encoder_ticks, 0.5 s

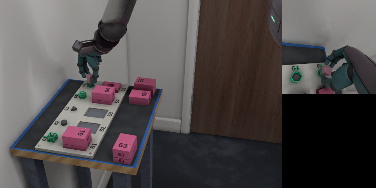R joints 3 80 -9 75 52 -15 -21, 660 -138 38, 4 -3 -100, 82 -58 5, 32, tips 14 24 124, 24 71 126, 6 70 126, -10 42 60, -22 40 54. Torso joints 887. Base. Camera 260 761 572, 21 -82 -53, -97 -24 -1
2083,2961,1946,2899,2639,1877,1807,32,14,24,124,24,71,126,6,70,126,-10,42,60,-22,40,54,887,0,0,2048

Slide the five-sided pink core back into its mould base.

2065,2954,1916,2897,2683,1911,1789,0,15,32,124,24,57,126,6,58,126,-10,40,66,-21,39,60,887,0,0,2048
